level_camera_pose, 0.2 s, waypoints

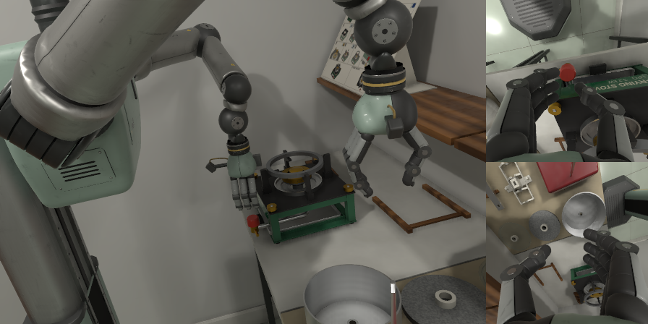R 182 305 568, -1 100 0, -100 -1 9, 51, tips 0 -35 145, 23 33 146, 0 34 147, -23 33 147. L -72 516 956, 0 100 -3, 9 3 100, 23, tips 0 21 145, 23 -20 147, 0 -20 146, -23 -20 146. Base. Camera 1448, -7 38 92, 99 17 0
R546576392499600500400499509051t500500500i500500500m500500500r500500500 L482629489500600497509503600023t500500500i500500500m500500500r500500500 B500500500

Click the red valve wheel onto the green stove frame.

R546576392500600500400499509052i500500501r500500499 L482629488500600497509503600025t500502500i500499500m500499500r500499500
